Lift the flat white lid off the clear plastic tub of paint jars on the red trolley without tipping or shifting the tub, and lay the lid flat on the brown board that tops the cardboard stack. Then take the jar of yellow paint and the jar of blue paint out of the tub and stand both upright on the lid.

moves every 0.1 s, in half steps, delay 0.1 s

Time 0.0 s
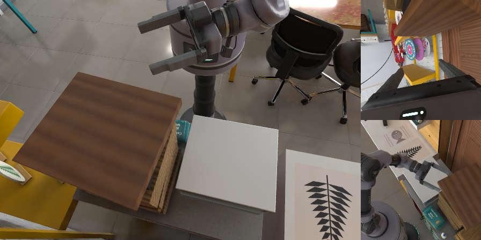C561 R474579340404510474527510404110e527510406

hold
R510510494495498496500
R526526485487496489500
R548544474479492480500
R566560466471490471500
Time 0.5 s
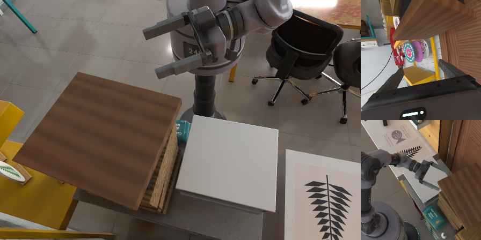C561 R478583338405513471530502404110e529511405

R577570465468492465500
R581574469466492462500
R584576474467494459500
R587576479470496457500
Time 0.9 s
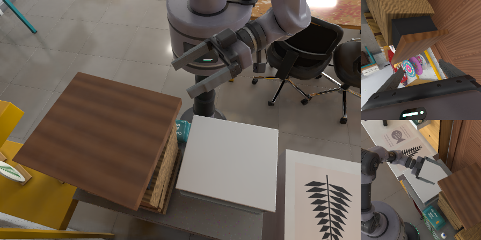C561 R495598331412528460532470410110e535515401

R590574484473498458500
R592574490475500457500
R592572495477504456500
R591572500477506456500
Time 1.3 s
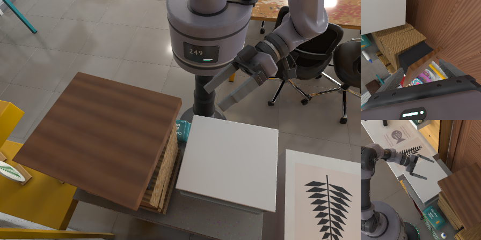C561 R517616328424545453515442420110e546520399

R589574506479506457500
R589576510484508456500
R585578515487510459500
R582580522488512460500
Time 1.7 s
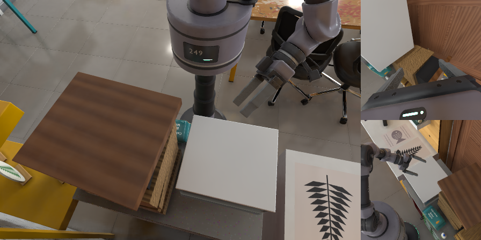C561 R536633330436559450491430429110e554525398

R580580525489514462500
R576582532493514465500
R572584537496514465500
R566584542497516467500
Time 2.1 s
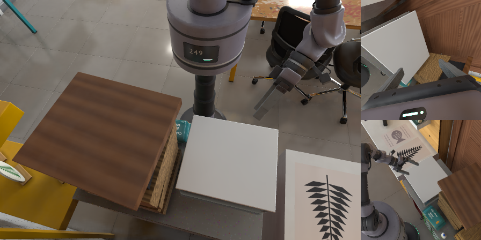C561 R553650337447570452465430437110e563533397

R560582544499518470500
R553578543499518475500
R540564537500514479500
R528546528503508485500
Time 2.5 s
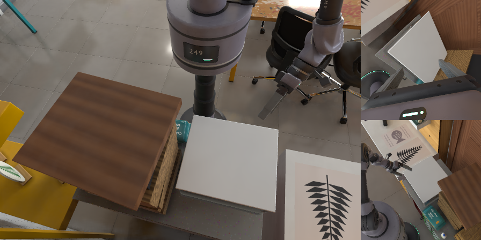C561 R564666346454577457446437445110e571541397

R515526517503504489500
R504510507501502495500
hold
hold
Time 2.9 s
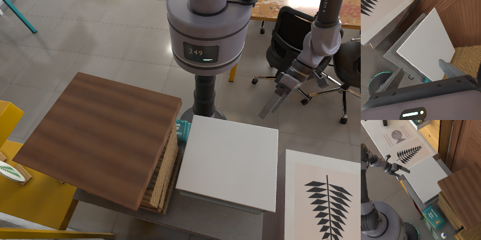C561 R566670348456580458442440445110e572542398

R499502498
R497520495
R493542492
R491564489
R490578487
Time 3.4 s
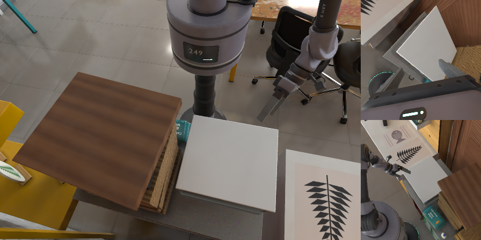C561 R565676347456580459442440445110e574549394

R487578486
R488572488
R493556492
R498540497
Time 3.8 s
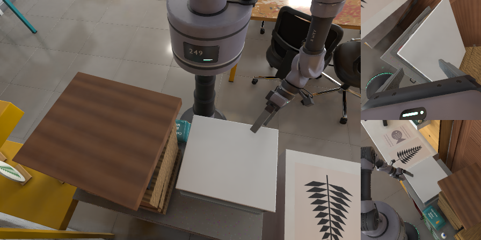C561 R562691344456580459442440445110e575561389

R500530500
R500524500
R500514500
hold
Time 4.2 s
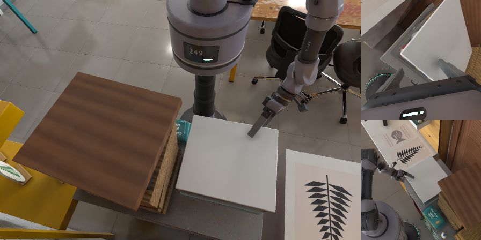C561 R562698344456580459442440445110e576567388

R500500500
hold
hold
R500502500
hold
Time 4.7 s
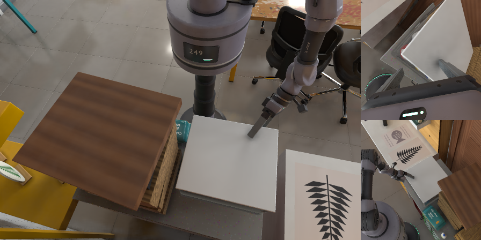C561 R562699344456580459442440445110e576568388

R500504500
R500504500
R502504503
R506504506
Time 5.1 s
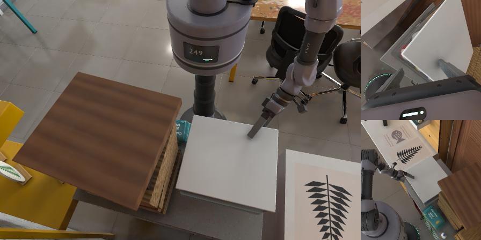C561 R562699344456580458442439445110e576569388

R511504510
R513504511
R514504513
R514502513502500499500
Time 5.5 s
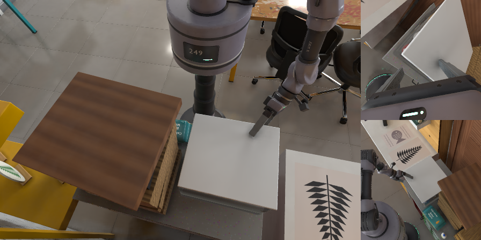C561 R564699346456579458442439446110e578569390

R515504514
R515504514
R515504514
R516504512
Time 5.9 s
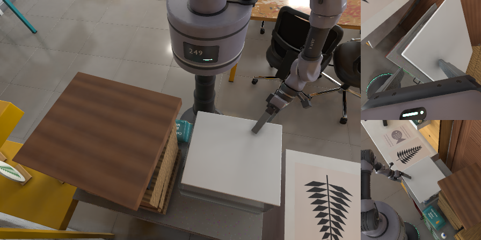C561 R567699349456579458442439446110e580569392

R513504511
R510504508
hold
hold
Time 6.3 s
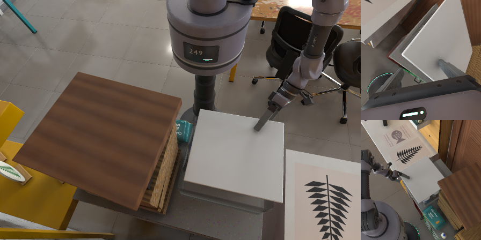C561 R569699351455579458443439446110e582569394

hold
R503494501498500501497
R502486499494500506488
R501486497486500515500
R499492498479500524484
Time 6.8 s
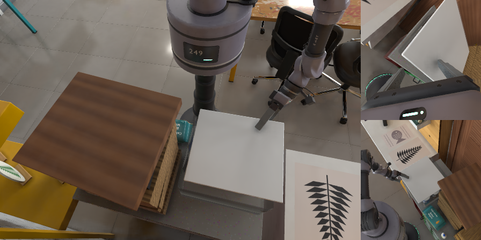C561 R569697350451574454446433449098e584571396

R500494500476500526500
R500492500476500526491
R497492499474498527500
R498492501474498527491
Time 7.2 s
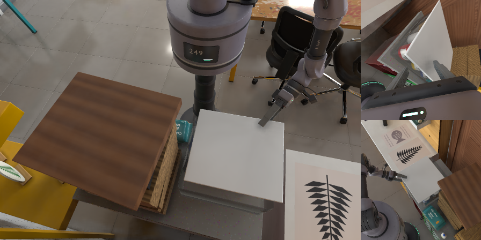C561 R569696350439554442461416463078e590583403

R501492502476500526500
R502492499476500526492
R500492500476498526500
R499492503476498526492
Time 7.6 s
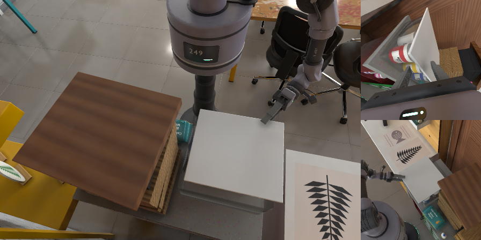C561 R569694350431531435477405478061e592598408

R501492502476498523500
R501492502478498522494
R501494502480500521500
R501494502483500519478
